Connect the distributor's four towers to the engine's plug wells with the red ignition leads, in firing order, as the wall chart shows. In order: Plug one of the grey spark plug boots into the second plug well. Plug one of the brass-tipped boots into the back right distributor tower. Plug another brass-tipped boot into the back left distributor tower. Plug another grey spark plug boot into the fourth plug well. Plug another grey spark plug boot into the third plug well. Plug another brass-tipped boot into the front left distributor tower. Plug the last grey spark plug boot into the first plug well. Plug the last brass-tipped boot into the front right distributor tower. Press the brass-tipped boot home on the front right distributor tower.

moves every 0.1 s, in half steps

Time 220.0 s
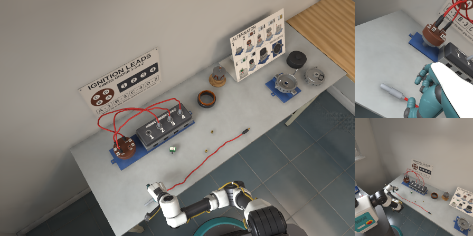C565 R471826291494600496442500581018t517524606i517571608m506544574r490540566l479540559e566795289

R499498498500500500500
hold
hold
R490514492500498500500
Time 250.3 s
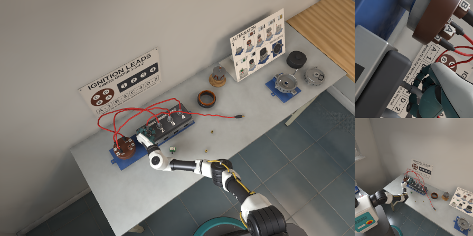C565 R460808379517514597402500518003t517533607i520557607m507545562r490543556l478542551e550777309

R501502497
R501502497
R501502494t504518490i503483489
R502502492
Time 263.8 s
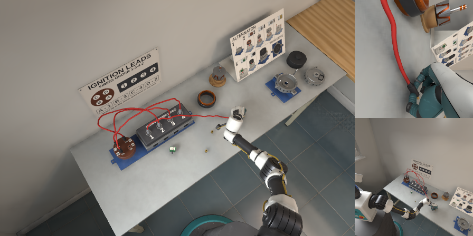C565 R593840408555583507488499599001t518533607i519555608m507544568r490540561l479540555e606777311

hold
R501498497i504482487m500500497r500501497l500501498
R502484499
R499464503503502501500
R489438502504502502500t501514491m500501498r500501499l500501498
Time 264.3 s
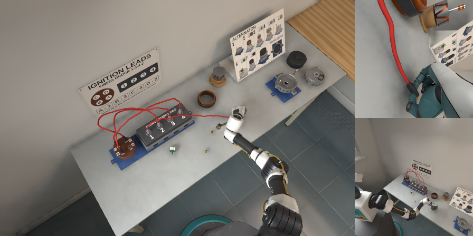C565 R594838408555584507488499599001t518533607i519555608m507544564r490541557l478541552e608776311

R475422494503502505500t501509494i503486491r500501499
R453412482503502508500t500505496i502489493m500501498
R434412471503502512500t501508494i503487491r499501499
R419418461502502515500t500510493i503485490
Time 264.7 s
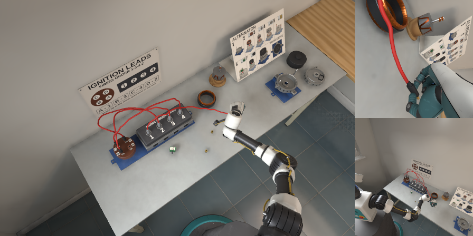C565 R586823406550586509490496599002t518533607i519555608m507545562r490542556l478542550e615769315

R412426454502502518500t501512492i504484488
R409434449501504521500t501514491i504482487m500500501
R406440445502504522500t501516489i504481485
R405444444504504526500t501515490
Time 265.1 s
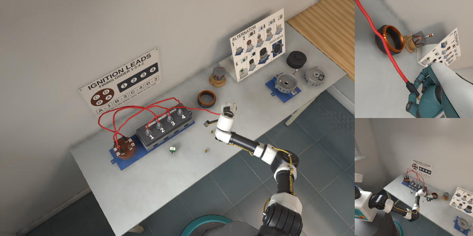C565 R568811397539592510492493599002t518533607i519555608m507545563r489543556l478542550e615767316

R404448442505504527500
R406454441506506532500
R404462438505506535500
R404470438505504537500t500513491i503482487
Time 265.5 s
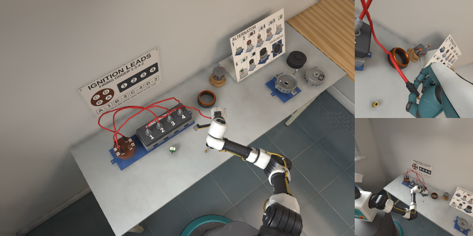C565 R549802386520597513498487599001t518534607i519555608m507545563r489543556l478542550e608774313

R401474437504504540500t500514490i504481486
R402480439504504540500t500512492i503483488
R401484440502504541500t499508495i502486491m500500499
R398486439502504541500t499504496i502490493r500501499
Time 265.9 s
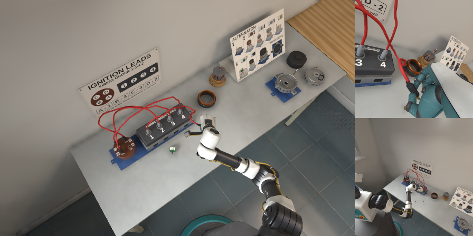C565 R529799374493599515504485599001t518534607i519555608m507545563r489543556l478542550e596785305

R399484441502506541500r500501500
R399482441501506539500t499506495i502488492
R400478443501506539500t499508495i503486491
R399476445501506539500t500510493i504484489m500500501
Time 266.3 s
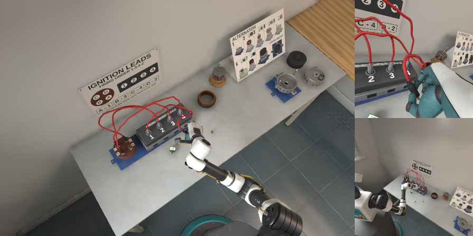C565 R508795363468593517513486598002t518533607i519555608m507545562r490543556l478542550e578794291

R399474448501506539500t500512492i504482488
R396472455500508538500t500514491i504481486
R392474460501508535500t500515490i505480485
R390478468500506533500
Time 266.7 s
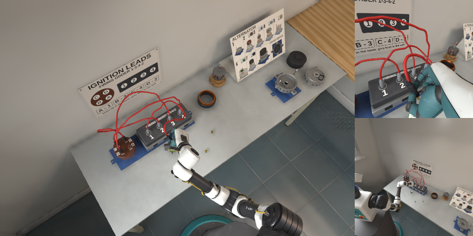C565 R487790354447582520521490597001t518533607i519555608m507545563r490543556l478542550e560796277

R388486472500504533500
R386496480500502531500
R386506484500500526500
R385516487499498524500
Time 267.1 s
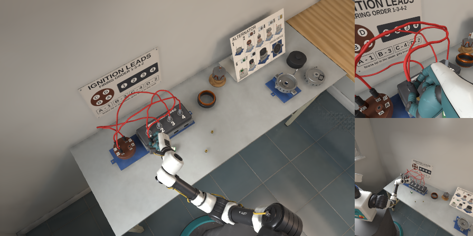C565 R464789351432570521524495597001t519534606i519554608m507545563r490543556l478542550e546792270

R388524488499496522500
R395534491500496519500
R407540495498494515500
R430544502498496511500
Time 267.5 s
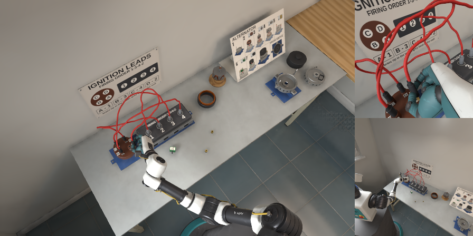C565 R442795349423561518522499597001t519534606i519554608m507545563r490543556l478542550e537786270

R455540507499496506500
R478526507
hold
Rt498510493i504485489m500500499
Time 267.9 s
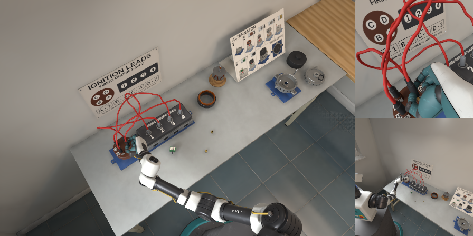C565 R435801350421559516521500598001t519534606i519555608m507545563r490543556l478542550e534783273

Rt497506496i503488492r500500499
Rt497503497i502490494
Ri503488492
R502498499
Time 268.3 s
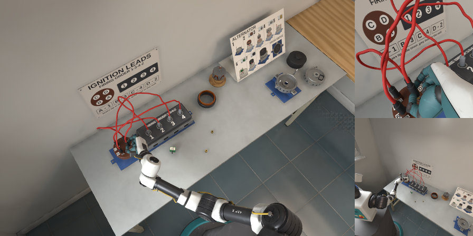C565 R436801350421559517521500598003t517533607i518557609m507545562r490543555l478542550e534783273

R503498501
hold
hold
R502496496
hold
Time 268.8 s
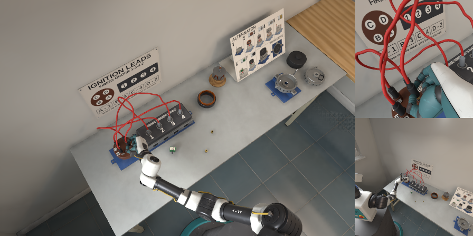C565 R436801351421559517521500598004t516532608i518557608m507545562r490543555l478542550e534783273

hold
hold
hold
hold
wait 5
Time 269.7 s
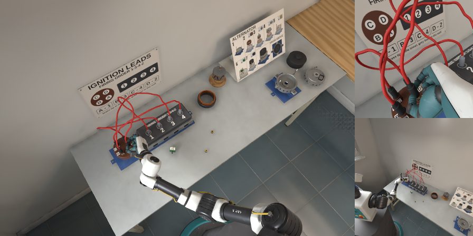C565 R436801351421559517521500598005t516531608i518557609m507545562r490543555l478542550e534783273

hold
hold
hold
hold
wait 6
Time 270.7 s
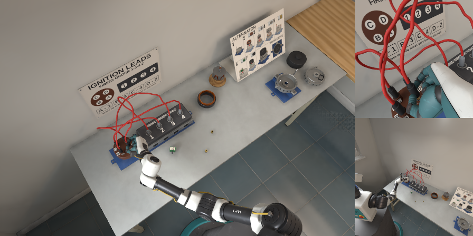C565 R436801351421559517521500598005t516532607i518557609m507545562r490543555l478542550e534783273

hold
hold
hold
hold
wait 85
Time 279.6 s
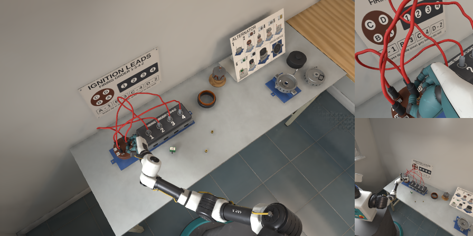C565 R436801351421559517521500598005t516532607i518557609m507545562r490543555l478542550e534783273

hold
hold
hold
hold
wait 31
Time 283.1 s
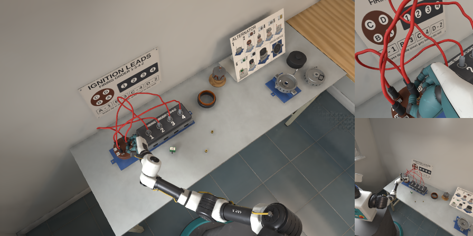C565 R436801351421559517521500598005t516532607i518557609m507545562r490543555l478542550e534783273

hold
hold
hold
hold
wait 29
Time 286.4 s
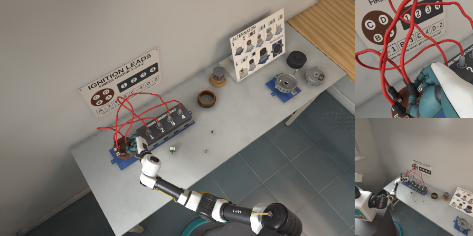C565 R436801351421559517521500598005t516532607i518557609m507545562r490543555l478542550e534783273

hold
hold
hold
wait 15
R498502501
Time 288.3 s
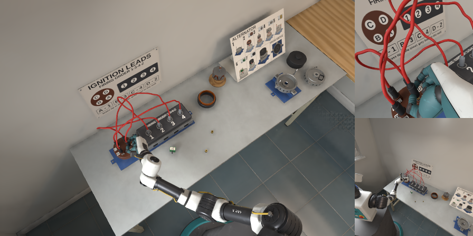C565 R436801351421559517521500598005t516532607i518557609m507545562r490543555l478542550e534783273

R497506502
R496510505
R497510502t499505497i503486491m500500501r500500501
R498506501
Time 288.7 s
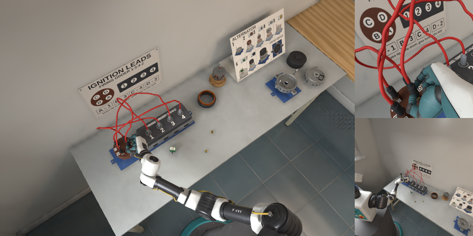C565 R435804352421559517521500598005t516532607i518557609m507545562r490543555l478542550e534783274

R498504501
hold
hold
R503498501
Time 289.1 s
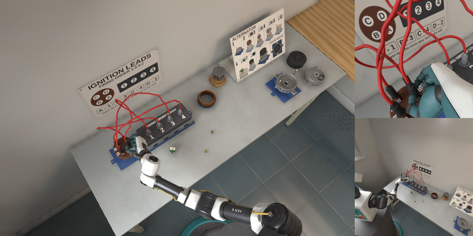C565 R435804352421559517521500598005t516531608i518557609m507545563r490543556l478542550e534782275

R502498503
R497498499t499507496i503485490
R494498494t499509495i504483489
R499498491t499511493i504482487
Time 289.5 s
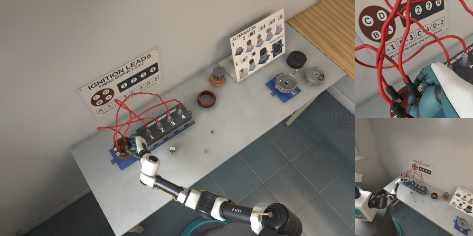C565 R435805352421559517521500598005t517531608i519557609m507545563r490543556l478542550e533782275

R507498493t499513492i504481486
R507498496t499512493
R501498502t499507496i503485490m500500499r500500499
R500500500t499505496i503486491
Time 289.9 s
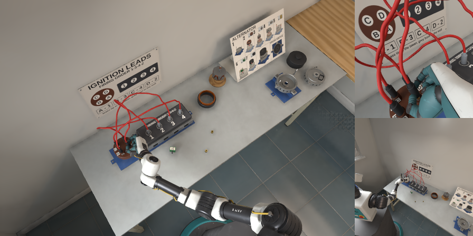C565 R435805352421559516521500598005t517531607i519557608m507545563r490543556l478542550e534782275

R502500499
R504502495t499508495i503484490
R505502492t498507496i503485490
R505502492t499508495
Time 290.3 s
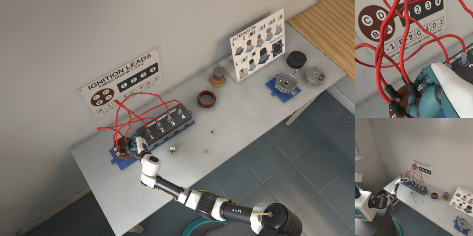C565 R435805352421559517521500598005t517531608i519557609m507545562r490543555l478542550e534783274

Rt499510494i503483488
Rt499512493i503481487m500500501
Rt500514492i503480485
Rt501516491i504478484
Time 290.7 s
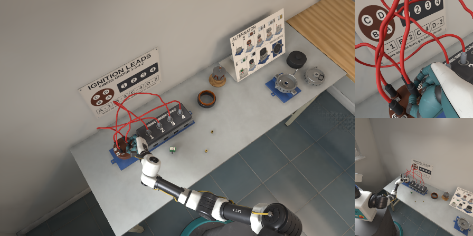C565 R435805352421559517521500598005t516531608i519557609m507545563r490543555l478542550e534783274

Rt501517490i504478483
R502504496
R504514495
R504524495
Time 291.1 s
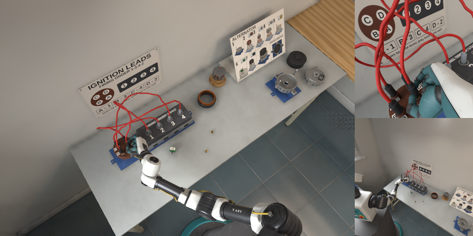C565 R435806352421559517521500598005t516531608i519557609m507545563r490543555l478542550e534783274

R504534495
R503536493
R501544494
R501546494t502519488i504479486
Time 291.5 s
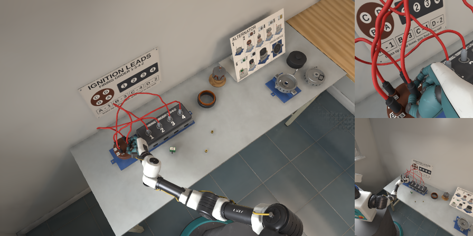C565 R435809352420558517520499598004t518532607i519557608m507545563r490543555l478542550e534783275

R506538494
hold
hold
R504532495
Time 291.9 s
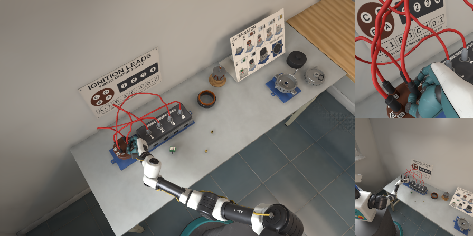C565 R435809352420557517520499598004t519533606i519558608m507545563r490543555l478542550e535783275

R504524495
R504516495
R504510495
R504506495
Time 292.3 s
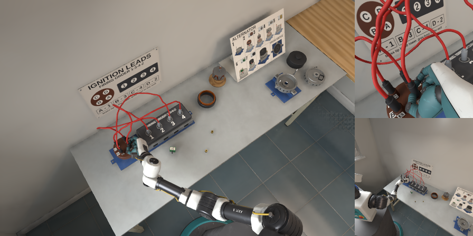C565 R435809352421558517520499598004t519533606i519558608m507545563r490543555l478542550e535783275

hold
hold
R502498496
R501490497497500499500
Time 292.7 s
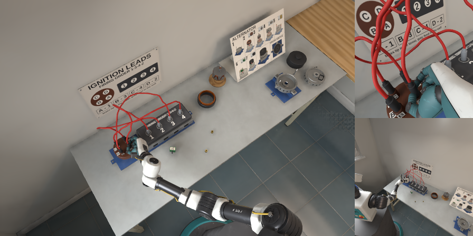C565 R435809351421559517520500598004t518533607i519558609m507545563r490543555l478542550e535783275

R501488497
hold
hold
R501494497t502514492i504482489
R501498497t501505498i501493497
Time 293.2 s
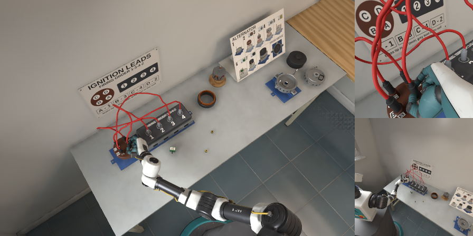C565 R435808351421559516521500598004t517533607i518558609m507545563r490543555l478542550e535783274

Rt500499500i500501500
Rt500496501i500503500
R502498496t500495500i500505499
R505496497t499489498i499513498m500499505r500498504l500498504
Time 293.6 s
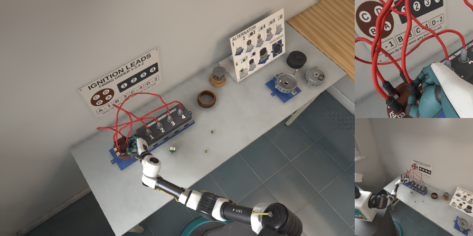C565 R436808351421559516520500598009t517529608i518561609m507545563r490543555l478542550e535783274

R513492494m500498507r500499503l500499503
R521484492t500497499i499506499m499498507r500498507l501498506
R531478490m499500506r500499504l501499503
R534472490m500500504l501498503
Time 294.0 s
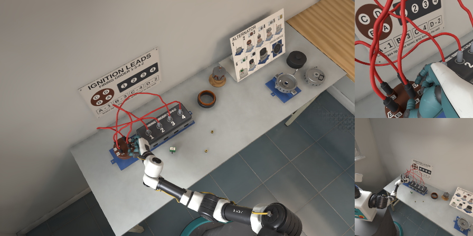C565 R439806351421559516520501598020t517522606i517571607m506543571r490541562l478540556e537786273

R526480493m500500503r500500502l501499503
R511488495500502500500t500501500r500500502l500500503
Rm500500501r500500502l500500502
Rr500500502
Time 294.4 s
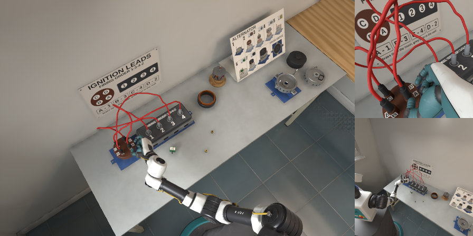C565 R442804350421559517521501598018t517524606i517571607m506543574r490541564l479539559e539787271

Rl500500501
R498498497
R490504499r500500501
R479510501
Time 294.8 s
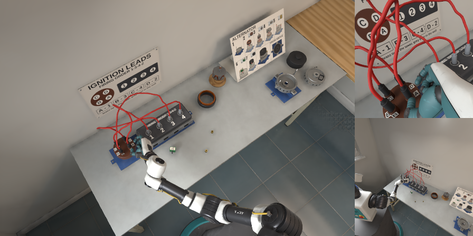C565 R441805350421559517521501598018t517524606i517571607m506543574r490541566l478539560e539787272

R473512503500498500500
R475512502
R479508501
R487506501
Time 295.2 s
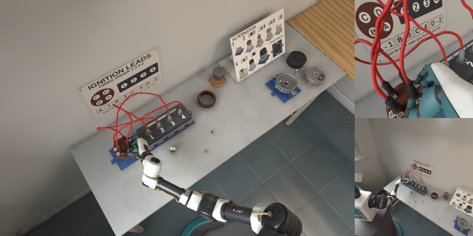C565 R436808351421559516520501598018t517524606i517571607m506543574r490540566l478539560e535784274

hold
hold
hold
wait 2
Rt501505500i501495500
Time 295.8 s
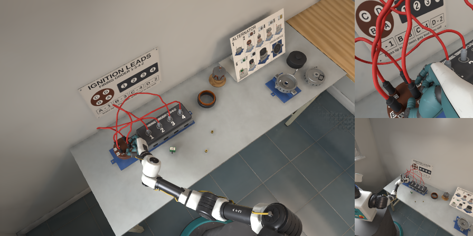C565 R435808351421559516520501598018t517524606i517570607m506543574r490540566l478539560e534783274

hold
Ri500495500
Rt500502500i500495500
Ri500495500
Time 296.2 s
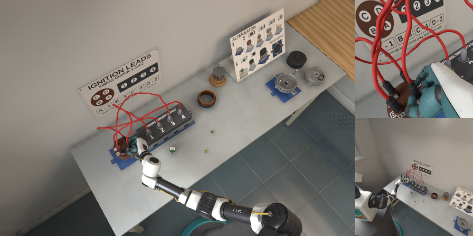C565 R436808351421559516520501598009t518529606i518564608m506543574r490540566l478539560e534783274

Rt500501500i501495500
Rt500503500i501495500
Rt500504500i501495500
Rt500503500i499500500
Rt501506497i501494496m500500499r500500499l501500499
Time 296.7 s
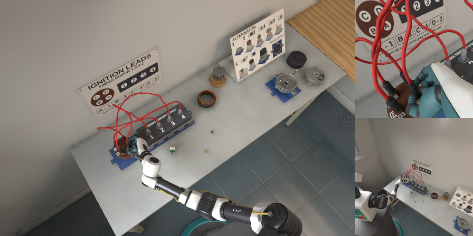C565 R436808351421559516520501598005t517531607i518560608m506543574r490540566l478539560e534783274

Rt502514492i503487491m500500497r500500497l501500497
Rt502519489i504481488
Rm500500497r500500497
Rt502520489i500482489m500500497r500500497l501501497
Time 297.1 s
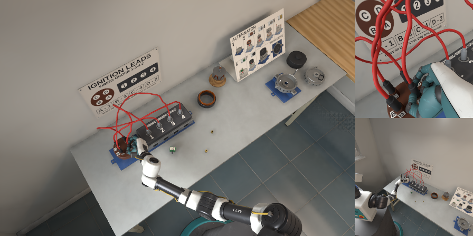C565 R435808351421559516520501598003t517533606i520558607m506543571r490540563l479539557e534783274

Rt503518491i502483490m500500497
Rt503515492i502485491m500500497r500500497
Rt504517491i504483490m500500497r500500497l500500498
R502500496t503518490i503482489m500500497l500500498
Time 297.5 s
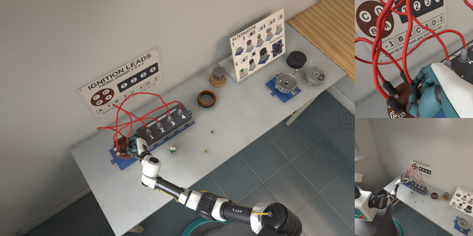C565 R435808351421559516520501598003t518533606i520559608m506544567r490540560l479540554e534783274

R501504497501500497500t502514492i502486491m500500497r500501497l500500498
R502516496498500494500t503516491i503484490m500500497l500501498
R502526496497500492500t503517490i504482489m500501498
R502534496496500490500t503519489i504481487r499501499
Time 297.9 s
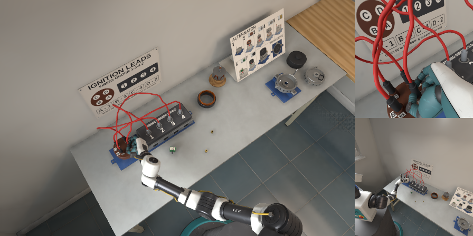C565 R435808351422560516520500598003t518533606i519559608m506544564r490541557l479541552e534782275

R502540496496500490500m500501499l500501499
R501544494496500490500i504481488r499501499
R504544495r500502499
R507542496496502493500
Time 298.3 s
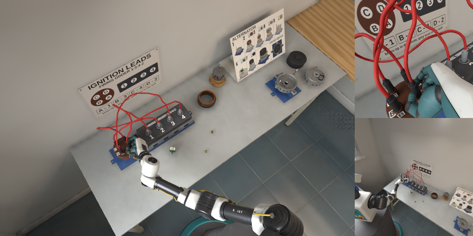C565 R435809351424562516520499598003t520534605i519559607m506545563r490542556l478542551e533781276

R508542497
R506540498
R505532497494500499500
R505520497497500502500
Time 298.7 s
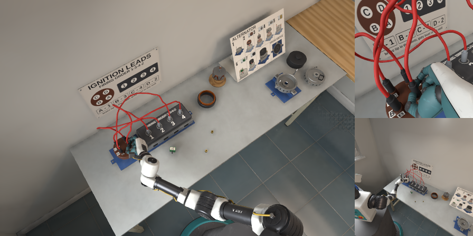C565 R435809351424563516520499598003t520534605i519559607m506545563r490543556l478542551e533781276

R505510497498502504500
R505502497499502506500
R505500497
hold
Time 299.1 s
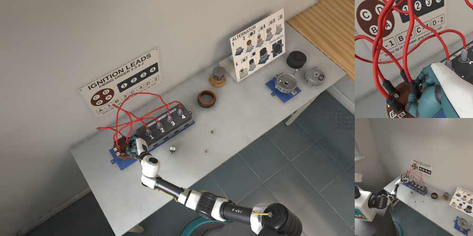C565 R435809351422560517520500598003t519534605i518559608m506545563r490543556l478542551e534783275

hold
R502496496
R502492496
R502490496
hold
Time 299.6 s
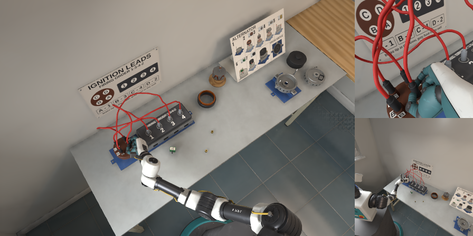C565 R435809351422560516521500598003t519534606i518559608m506545563r490543556l478542551e534783274

hold
R503496498t501514492i503485490
R503502498t500505498i501494497
Rt500499500i500501500
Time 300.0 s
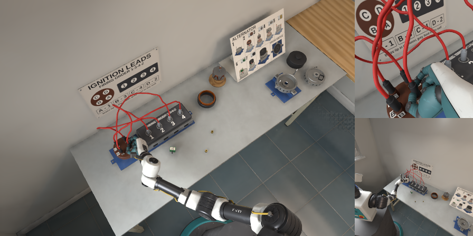C565 R435809351422560516521500598003t519533606i519559608m506545563r490543556l478542551e534783274

R503500498t500496501i499503500
R503500498t500495501i499505500
R507498496t498489501i498511499m500499505r500498504l500499504
R513488494t498490501m500499506r500499503l500499503
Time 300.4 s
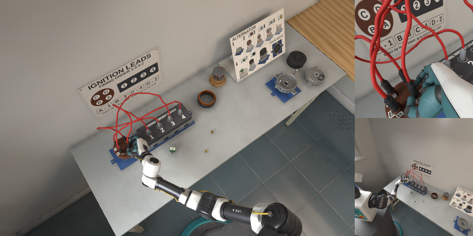C565 R436809351422560516521500598016t518525607i517568608m506544565r490542558l478541552e535783274

R521482492t498496499i499505499m500500506r500498507l501498506
R529476489m500500506r500499504l500499503
R533472489i500499500m500500505r500500504
R525478491t500501500m500500504r500500502l500500502
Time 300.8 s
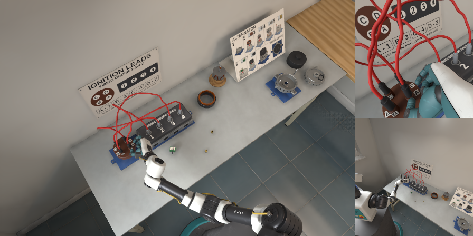C565 R442805350422560516521500598019t517523606i517570608m506544573r490541563l478540556e538787272

Rm500500502r500500502
Rr500500502
Rr500500502l501500502
Rr500499501
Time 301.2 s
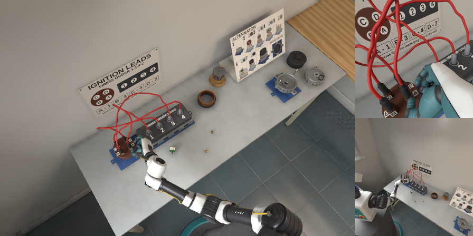C565 R442805350422560516520500598018t517524606i517570608m506544574r490541565l479539559e539787271

R513482494t498489504i498512505r500499501
R535458488t498487507i498513507
R549432481
R553420476
